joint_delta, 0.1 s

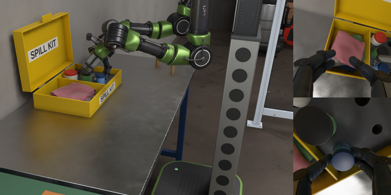R joints -37 18 79 18 -61 151, 511 139 80, 0 0 -100, -47 -88 0, 33, tips 0 -26 145, 12 25 146, -12 25 147. L joints 35 -10 122 58 -96 64, 486 327 201, 64 0 -77, 11 -99 10, 26, tips 0 22 145, 12 -21 147, -12 -21 146. Torso joints 725. Base. Camera -96 1570 713, 23 -87 -43, -96 -27 4

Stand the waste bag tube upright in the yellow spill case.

R500499500500501499485t500508498i500493498m500492498 L500500500500500500501t500501500i500500500m500500500 B500500500
